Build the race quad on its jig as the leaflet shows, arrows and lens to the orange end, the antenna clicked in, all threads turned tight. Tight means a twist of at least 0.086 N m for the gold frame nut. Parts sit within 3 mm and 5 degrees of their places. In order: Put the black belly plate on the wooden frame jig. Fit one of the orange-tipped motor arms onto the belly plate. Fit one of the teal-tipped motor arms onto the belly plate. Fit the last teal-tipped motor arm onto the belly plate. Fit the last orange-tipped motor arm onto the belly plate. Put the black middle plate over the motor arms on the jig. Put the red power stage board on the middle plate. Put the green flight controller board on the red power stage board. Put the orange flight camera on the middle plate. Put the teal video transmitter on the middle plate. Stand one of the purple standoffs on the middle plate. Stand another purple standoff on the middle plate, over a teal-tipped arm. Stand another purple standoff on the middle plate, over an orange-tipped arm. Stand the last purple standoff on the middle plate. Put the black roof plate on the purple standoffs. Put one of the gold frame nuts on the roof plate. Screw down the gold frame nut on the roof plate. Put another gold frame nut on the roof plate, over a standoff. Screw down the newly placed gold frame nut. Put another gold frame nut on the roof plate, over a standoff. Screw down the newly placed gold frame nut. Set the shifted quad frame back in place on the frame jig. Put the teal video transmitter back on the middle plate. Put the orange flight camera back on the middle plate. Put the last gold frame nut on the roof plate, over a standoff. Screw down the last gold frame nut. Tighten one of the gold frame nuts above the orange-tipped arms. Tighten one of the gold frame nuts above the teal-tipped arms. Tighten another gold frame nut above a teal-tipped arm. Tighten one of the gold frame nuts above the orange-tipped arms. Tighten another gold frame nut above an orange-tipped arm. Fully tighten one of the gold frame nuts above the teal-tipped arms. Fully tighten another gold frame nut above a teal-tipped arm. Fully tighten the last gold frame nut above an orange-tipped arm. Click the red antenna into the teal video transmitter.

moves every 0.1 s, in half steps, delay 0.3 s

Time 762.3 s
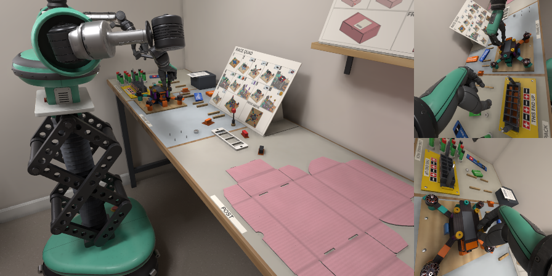C527 R450597576500600501514499599001t516539624i523553624m506557624r490540559l479539554e473523474 L411573634500600500407500538021t515478625i515428625m506456575r490460566l479461560e309522625

R500498500t500501500i499500500m500499500r500499501l500499501
Rt500499500i500502500m500501500
Rt500498500i500503500m500502500
Rt500497500i500504500m500503500
Rt500496500i500505500m500504500
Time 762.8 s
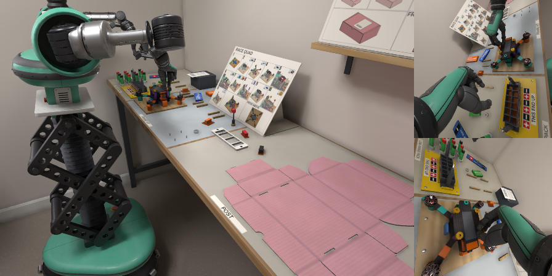C527 R450597576500600500514500599001t516538624i523553624m506557624r490541558l479540552e473523474 L411573634500600500407500538021t515478625i515428625m506456575r490460566l479461560e309522625

Rt499494500i500506501m500504500r500500504l500500503
Ri500506501r500500505l500500504
Rt499496501r500500505l501500505
Rr500500504
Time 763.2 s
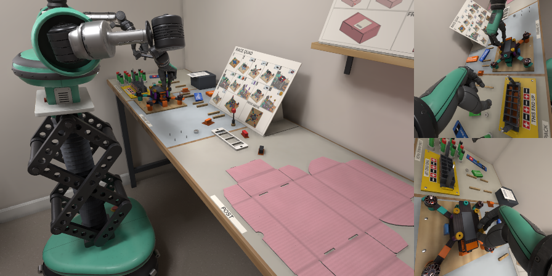C527 R450597576500600501514499599009t516535624i523558624m506561625r490540559l479539553e473523474 L411573634500600500407500538021t515478625i515428625m506456575r490460566l479461560e309522625

hold
R500498500i501501500l500500501
Rm501501501
hold
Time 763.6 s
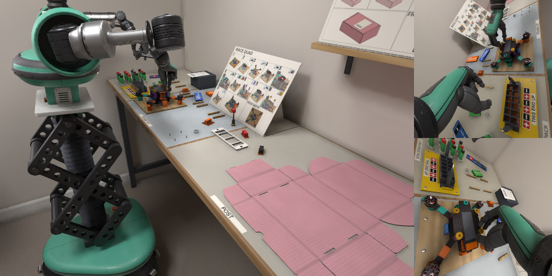C527 R450597576500600500514500599018t516530624i523563625m506564625r491540565l479539559e473523474 L411573634500600500407500538021t515478625i515428625m506456575r490460566l479461560e309522625

hold
R501498498498486499500
R501498498498468499500
R503500499500450500500
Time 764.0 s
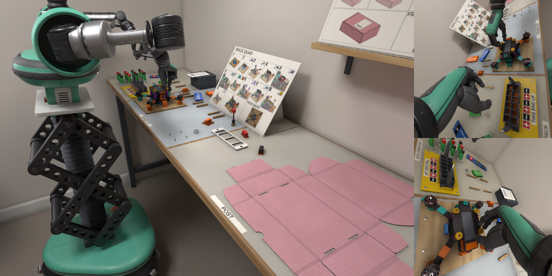C527 R450597576500600500514500599020t515529625i524564625m507565626r491540566l479539560e473523474 L411573634500600500407500538021t515478625i515428625m506456575r490460566l479461560e309522625

R503500499500438500500
R502500501500430500500
R500498500500428500500
R498500499500426500500
